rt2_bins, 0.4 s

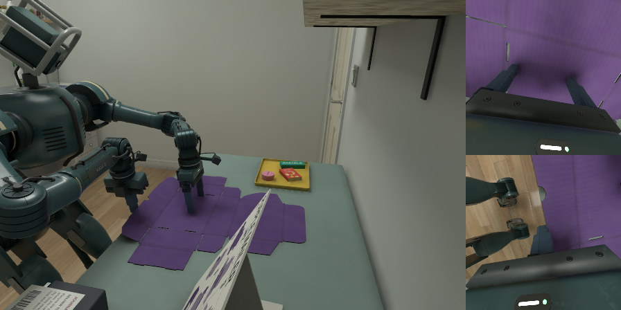R 341 -43 28, 5 20 -98, 100 1 5, 0. L 501 66 16, 13 0 -99, 1 -100 0, 99. Base. Camera 789 -811 523, -18 92 -35, 98 19 2

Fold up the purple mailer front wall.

0 158 129 147 117 103 120 252 128 128 128 128 128 128 23 128 128 128
